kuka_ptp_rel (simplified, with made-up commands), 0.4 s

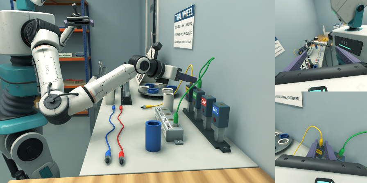R joints -19 40 41 113 -128 43 -3, 497 -579 153, 94 -19 -29, -19 -98 0, 30. L joints 62 30 -23 100 -47 90 -40, 349 46 396, -41 -88 -22, -90 43 -5, 128. Torso joints 389. Camera -241 -1059 306, 66 71 -23, 73 -68 0

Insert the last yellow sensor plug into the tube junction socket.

R: PTP_REL {A1 -9.20, A2 -4.56, A3 11.95, A4 10.29, A5 5.86, A6 4.78, A7 -1.30}
